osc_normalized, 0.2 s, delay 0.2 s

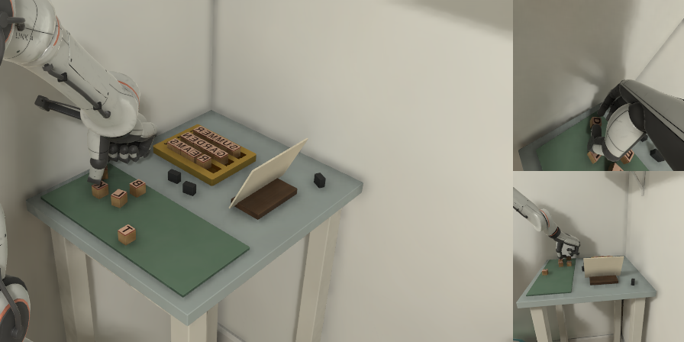R 553 228 23, -3 25 -97, 94 35 6, 11, tips 25 43 155, 25 89 157, 9 62 106, -14 57 94, -30 55 85. Camera -270 -539 769, 74 38 -55, 49 -87 6

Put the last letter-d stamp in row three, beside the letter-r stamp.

[0.000, 0.000, 0.000, 0.000, 0.000, 0.000, 0.95, -0.006, 0.022, 0.000, 0.000, -0.025, 0.000, 0.000, 0.000, 0.000, 0.000, 0.000, 0.000, 0.000, 0.000, 0.000]
